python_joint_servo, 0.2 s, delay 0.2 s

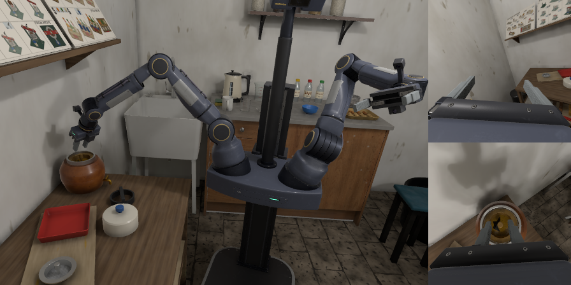R joints 69 27 4 78 -45 39 -113, 208 -780 200, -13 -49 -86, -96 27 -1, 36. L joints 9 -37 -19 118 56 61 67, 320 282 567, 83 -55 -7, -53 -74 -41, 110. Torso joints 574. Base. Camera 1146 65 756, -88 -24 -41, -28 96 6
right.servo_j([1.210, 0.463, 0.062, 1.360, -0.778, 0.686, -1.977])
right.gripper.move(0.036)
left.servo_j([0.159, -0.653, -0.334, 2.054, 0.986, 1.061, 1.163])
left.gripper.move(0.110)
torso.move(0.574)
base.move(0.000, 0.000, 0.000)

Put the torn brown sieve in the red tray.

right.servo_j([1.233, 0.539, 0.075, 1.343, -0.834, 0.650, -1.918])
left.servo_j([0.159, -0.653, -0.335, 2.054, 0.986, 1.061, 1.162])
